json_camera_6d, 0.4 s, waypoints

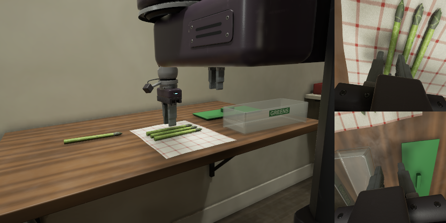R 191 -99 875, 3 97 22, -48 -18 86, 30. L 9 37 817, 4 97 22, 48 17 -86, 26. Base. Camera 250, -4 -98 -22
{"right": {"position": [0.191, -0.099, 0.875], "rotation": [-0.878, 0.137, -0.459, -0.478, -0.181, 0.860], "gripper": 0.030}, "left": {"position": [0.009, 0.037, 0.817], "rotation": [0.877, -0.142, 0.459, 0.478, 0.172, -0.861], "gripper": 0.026}, "base": [0.000, 0.000, 0.000]}

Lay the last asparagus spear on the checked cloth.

{"right": {"position": [0.190, -0.099, 0.875], "rotation": [-0.878, 0.138, -0.459, -0.478, -0.182, 0.859], "gripper": 0.030}, "left": {"position": [-0.063, 0.021, 0.794], "rotation": [0.890, -0.140, 0.435, 0.454, 0.177, -0.873], "gripper": 0.026}, "base": [0.000, 0.000, 0.000]}
